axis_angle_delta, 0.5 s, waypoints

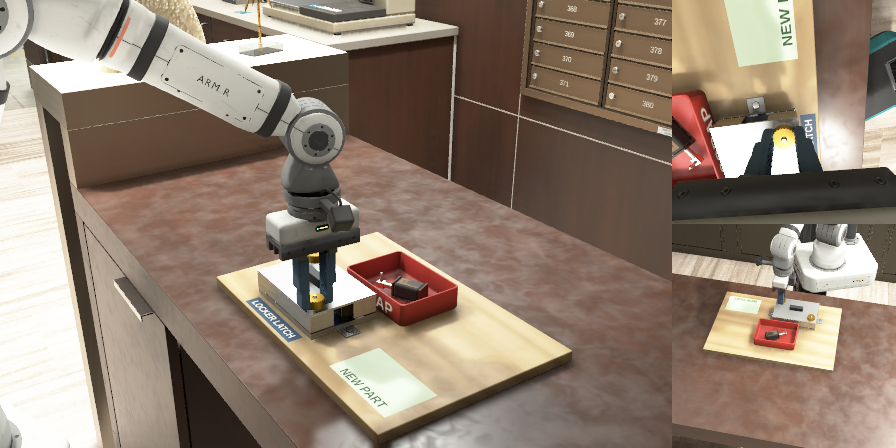R 426 -297 69, -1 0 -100, -90 44 1, 23. Camera -272 -832 560, 74 53 -40, 57 -82 -2

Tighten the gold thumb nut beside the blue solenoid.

position: 0.1 -0.1 0.0; rotation: -0.09 -0.06 -0.99 3.7; gripper: 3.4
